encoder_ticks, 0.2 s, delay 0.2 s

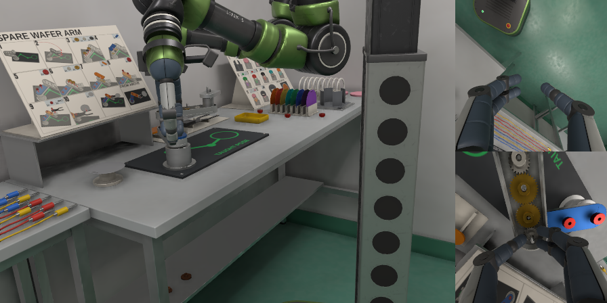R joints -21 10 92 -35 -94 -106, 524 -108 149, -4 6 -100, -52 85 7, 15, tips 0 -16 144, 12 17 147, -12 15 146. L joints 40 -14 131 -38 -100 -121, 262 461 229, 0 -1 -100, -37 93 -1, 31, tips 0 25 145, 12 -24 146, -12 -24 146. Torso joints 816. Base. Camera -11 1098 403, 26 -92 -30, -97 -25 -6
1810,2160,3100,1647,980,844,15,0,-16,144,12,17,147,-12,15,146,2509,1892,3538,1620,915,667,31,0,25,145,12,-24,146,-12,-24,146,816,0,0,2048

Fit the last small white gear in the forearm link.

1810,2164,3125,1646,957,827,26,0,-24,147,12,18,147,-12,19,147,2509,1892,3538,1621,915,667,31,0,25,146,12,-24,146,-12,-25,146,816,0,0,2048
